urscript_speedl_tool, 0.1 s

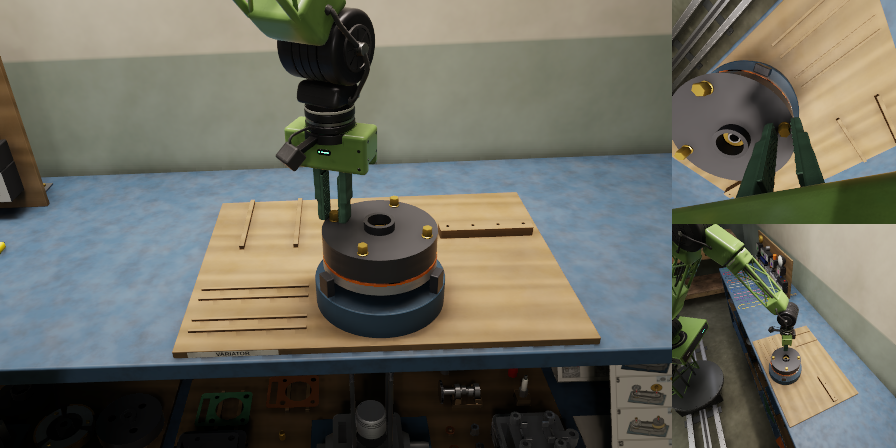R -18 411 699, 0 100 0, -92 0 38, 19. Base. Camera 538, -2 51 86, 100 4 0

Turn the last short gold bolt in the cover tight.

speedl(in_tool([0.002, -0.003, 0.004, 0.00, 0.00, -0.82]), a=5)
rq_move(191)
set_base([0.000, 0.000, 0.00])
